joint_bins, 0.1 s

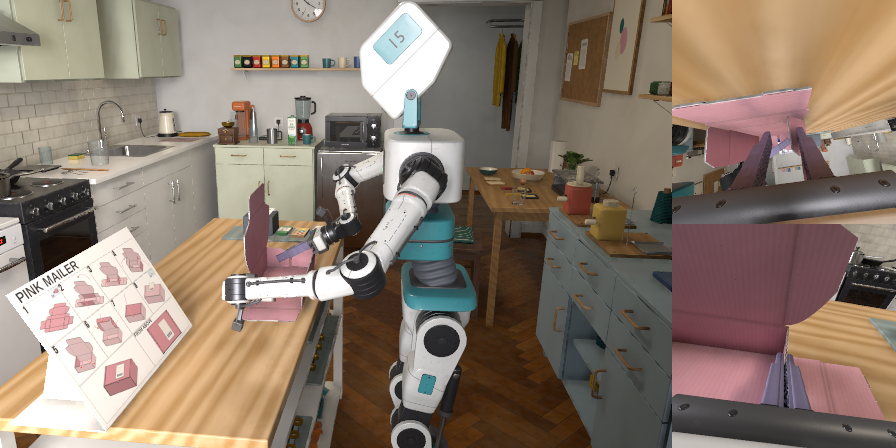R joints 62 37 -112 125 -14 -90 108, 476 -126 40, 89 1 -46, 1 -100 0, 2. L joints 37 49 -48 73 127 -72 86, 480 179 40, 1 -90 -43, 100 1 0, 41. Torso joints 406. Base. Camera 163 1542 640, 8 -96 -28, -100 -8 0

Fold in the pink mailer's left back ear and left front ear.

128 128 128 128 128 128 128 0 123 131 128 142 126 138 133 81 128 128 128 128
